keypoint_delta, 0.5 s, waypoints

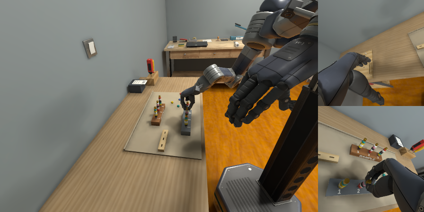R 116 478 695, -2 100 -1, -79 0 62, 3, tips 14 37 124, 25 56 125, 6 54 124, -10 42 56, -22 42 51. L 188 195 260, 0 100 0, 99 0 15, 96, tips 15 12 123, 21 -106 124, 4 -106 125, -13 -107 122, -28 -104 102. Base. Camera 1402, -4 55 84, 100 8 0

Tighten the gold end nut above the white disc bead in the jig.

R500501498504500494501500514t500495500i500505500m500505500r500500500l500500500 L500500500500499500500500500 B500500500
